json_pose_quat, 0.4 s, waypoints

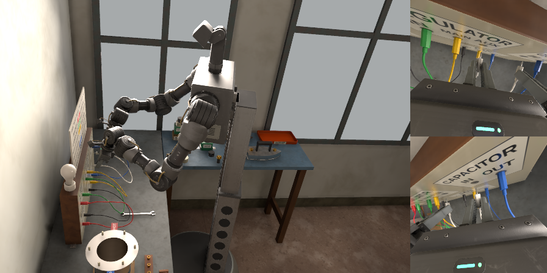R 584 13 210, 36 46 -81, 22 -89 -41, 12. L 556 125 210, 41 -3 -91, 24 -96 14, 12. Base. Camera 25 1517 1317, 2 -85 -52, -99 -9 12
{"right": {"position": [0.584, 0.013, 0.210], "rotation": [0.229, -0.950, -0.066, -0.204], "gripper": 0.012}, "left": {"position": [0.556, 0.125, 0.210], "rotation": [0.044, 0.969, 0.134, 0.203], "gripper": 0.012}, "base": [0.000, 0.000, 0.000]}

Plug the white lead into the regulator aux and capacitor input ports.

{"right": {"position": [0.593, 0.015, 0.209], "rotation": [0.230, -0.950, -0.069, -0.199], "gripper": 0.000}, "left": {"position": [0.567, 0.127, 0.209], "rotation": [0.045, 0.968, 0.133, 0.207], "gripper": 0.000}}
